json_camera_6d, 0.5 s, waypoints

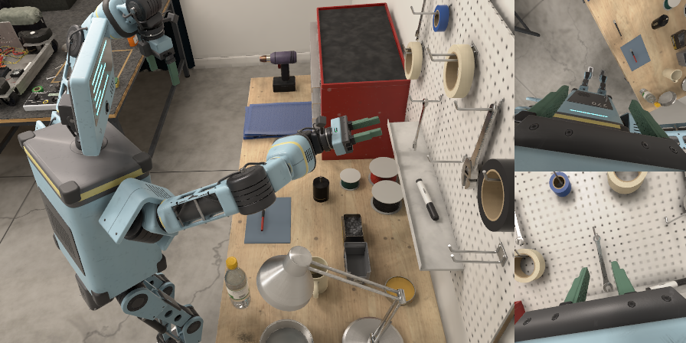R 327 -124 1234, 92 -23 -33, -8 70 -71, 40. L -271 -286 1306, 10 71 70, 66 48 -58, 110. Camera 1249, -10 -71 -70
{"right": {"position": [0.327, -0.124, 1.234], "rotation": [-0.392, -0.672, -0.628, -0.077, 0.705, -0.705], "gripper": 0.040}, "left": {"position": [-0.271, -0.286, 1.306], "rotation": [0.747, -0.518, 0.416, 0.656, 0.477, -0.584], "gripper": 0.110}}

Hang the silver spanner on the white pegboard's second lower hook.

{"right": {"position": [0.303, -0.123, 1.237], "rotation": [-0.393, -0.672, -0.628, -0.079, 0.705, -0.705], "gripper": 0.040}, "left": {"position": [-0.271, -0.287, 1.306], "rotation": [0.747, -0.519, 0.415, 0.656, 0.477, -0.584], "gripper": 0.110}}
